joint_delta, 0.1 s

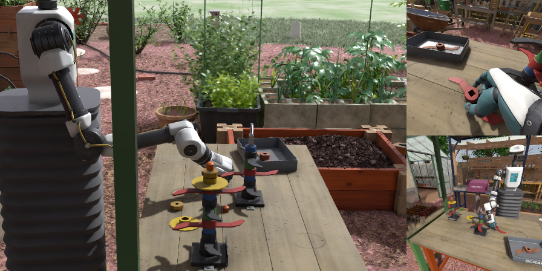R joints 13 11 88 32 -60 14, 541 -214 19, 7 50 -86, 99 -14 0, 27, tips 15 17 124, 15 76 125, 6 43 74, -10 40 66, -21 39 59. Torso joints 448. Base. Camera 194 -2081 788, 15 94 -31, 99 -15 1

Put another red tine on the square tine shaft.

R499499497499504498495t500504500i500496500m500500500r500500500l500500499 B500500500
